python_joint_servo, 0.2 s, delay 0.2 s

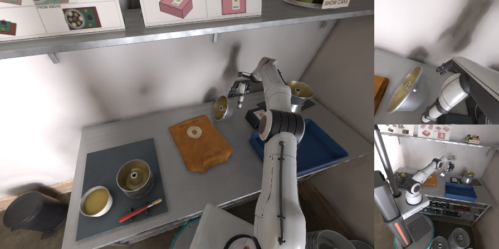R joints -11 64 35 -1 69 -40, 836 244 985, -24 5 -97, 85 49 -19, 136, tips 21 -16 175, 33 148 177, 9 149 178, -14 57 94, -30 55 84. Torso joints 583. Base. Head 26 50. Camera 13 191 1646, 58 28 -77, 44 -90 0
arm.servo_j([-0.197, 1.123, 0.615, -0.015, 1.201, -0.695])
arm.gripper.move(0.136)
arm.move_thumb(0.021, -0.016, 0.175)
arm.move_index(0.033, 0.148, 0.177)
arm.move_middle(0.009, 0.149, 0.178)
arm.move_ring(-0.014, 0.057, 0.094)
arm.move_little(-0.030, 0.055, 0.084)
torso.move(0.583)
base.move(0.000, 0.000, 0.000)
head.move(0.455, 0.873)

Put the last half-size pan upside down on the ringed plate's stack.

arm.servo_j([-0.054, 1.196, 0.614, 0.428, 1.347, -0.890])
arm.move_ring(-0.014, 0.057, 0.093)
